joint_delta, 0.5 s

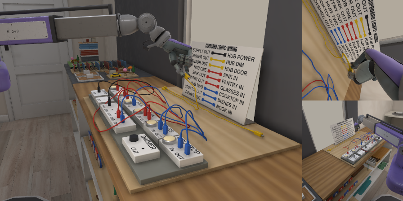R joints 36 93 209 -7 -46 -36, 704 -510 1038, -7 -51 -86, 99 -14 0, 0, tips 13 38 122, 16 60 122, 7 33 71, -8 29 65, -17 31 57. Torso joints 686. Base. Camera 126 -1191 1212, 51 81 -30, 84 -54 -1

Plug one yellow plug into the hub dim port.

R584552442785260443501t503518493i502484495m500500499r500500498l501500501 B500500500
